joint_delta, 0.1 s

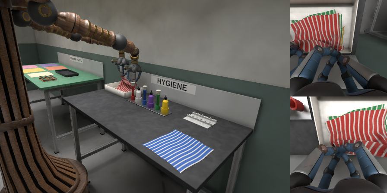R joints 8 72 -88 46 75 -79 -5, 847 -28 102, -1 0 -100, 71 71 0, 12, tips 0 -8 176, 15 -1 170, 2 23 173, 3 4 175. L joints 23 76 -94 60 80 -79 -7, 848 157 141, 0 0 -100, -70 71 0, 0, tips 0 -2 178, 14 -1 169, 3 -14 170, -9 -9 183. Torso joints 463. Base. Camera -206 -1243 529, 66 67 -33, 72 -70 2

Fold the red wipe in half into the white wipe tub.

R491498502481498507490488t500524482i480502485m498471480r533496469 L493497501485497505493500t500471478i483501488m497519487r555509457 B500500500
